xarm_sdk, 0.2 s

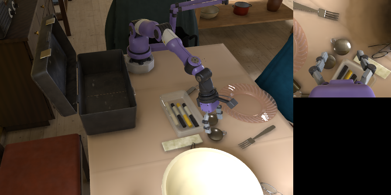R 503 189 54, 30 24 -92, 62 -78 0, 78. Camera 1053 -183 763, -72 15 -68, 21 98 0
arm.set_servo_cartesian([503.1, 189.4, 53.7, 180.0, -22.6, 38.4])
arm.set_gripper_position(807)

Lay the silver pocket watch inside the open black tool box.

arm.set_servo_cartesian([510.0, 194.7, 30.3, 179.9, -22.9, 39.6])
